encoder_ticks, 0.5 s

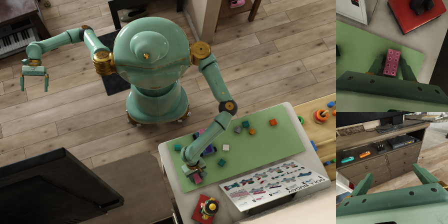R joints -47 17 93 107 -74 73 -86, 182 -641 155, 93 -12 -36, -9 -99 10, 110. L joints 103 24 -92 75 -147 94 49, 714 165 27, 40 16 -90, 35 -94 -1, 48. Torso joints 143. Base. Camera 937 5 1635, -35 3 -94, 11 99 -1
1509,2239,3101,3264,1210,2884,1072,110,3219,2316,1003,2907,371,3113,2600,48,143,0,0,2048

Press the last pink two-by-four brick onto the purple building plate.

1509,2239,3101,3264,1210,2884,1072,110,3218,2318,1004,2908,373,3110,2596,21,143,0,0,2048
